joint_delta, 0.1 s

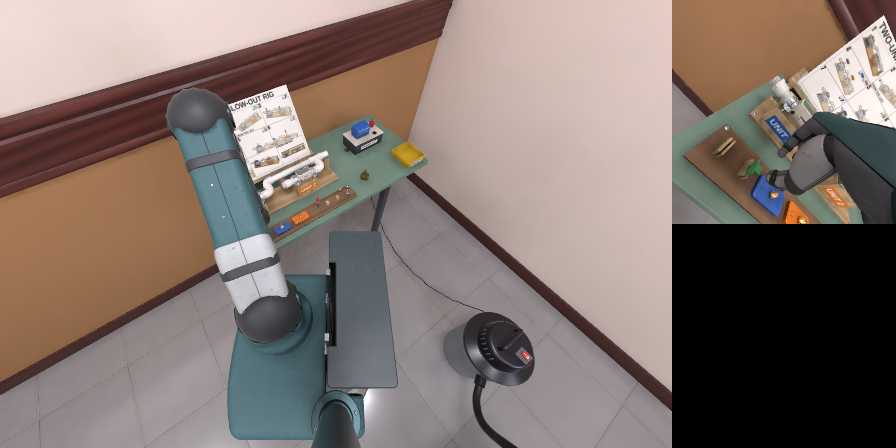R joints 68 48 132 -38 -16, 225 -400 98, -14 -10 -98, 57 -82 0, 13, tips 15 27 124, 16 66 126, 6 44 74. Torso joints 775. Base. Head -90 58. Camera -60 104 912, 0 -53 -85, -100 0 0

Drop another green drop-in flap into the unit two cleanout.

R503516503481495501t500500500i500500500m500500499 B500500500
